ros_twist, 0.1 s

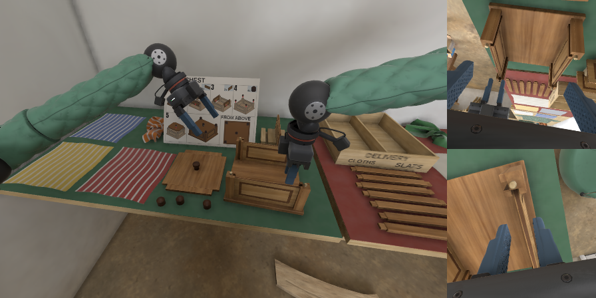R 489 -238 138, 0 0 -100, -94 35 0, 28. L 659 -25 225, -31 -55 -78, 88 -48 0, 110. Camera 147 -13 503, 79 -10 -60, -13 -99 0

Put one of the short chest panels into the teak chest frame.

right_twist: {linear: {x: 0.114, y: -0.036, z: 0.046}, angular: {x: -0.04, y: 0.00, z: -0.47}}
right_gripper: {position: 0.028}
left_twist: {linear: {x: 0.000, y: 0.000, z: 0.000}, angular: {x: 0.00, y: 0.00, z: 0.00}}
left_gripper: {position: 0.110}
